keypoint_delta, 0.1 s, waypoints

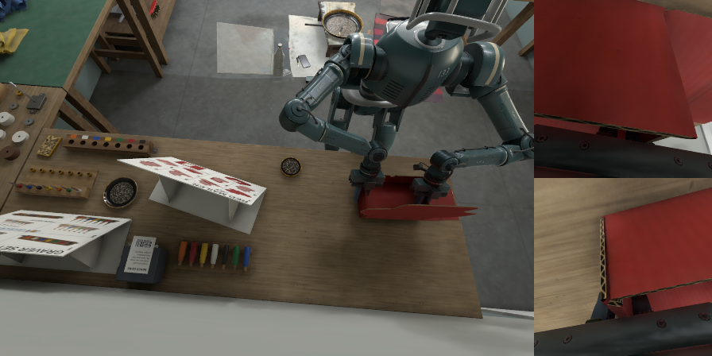R 380 880 275, 0 86 -52, 100 -2 -3, 20. L 610 888 242, -1 84 -54, 100 -2 -6, 13. Base. Camera 906, 2 93 37, 100 -2 0

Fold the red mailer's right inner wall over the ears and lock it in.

R500494501501495494492496493 L499514501497500501506500500 B500500500
